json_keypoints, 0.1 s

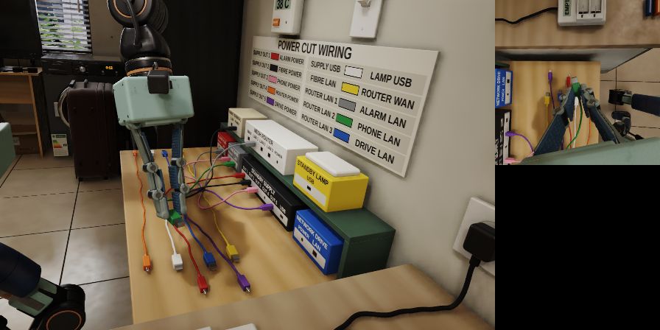R 376 -202 886, 10 -31 -95, -96 -28 -1, 15. Camera 307 -653 1129, 36 86 -36, 93 -36 8
{"arm": {"points": [364.1, -164.6, 999.9, 393.0, -196.8, 886.6, 359.6, -206.5, 886.2]}}

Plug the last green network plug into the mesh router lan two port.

{"arm": {"points": [382.3, -133.4, 1026.1, 408.0, -164.9, 912.7, 389.8, -173.2, 912.7]}}
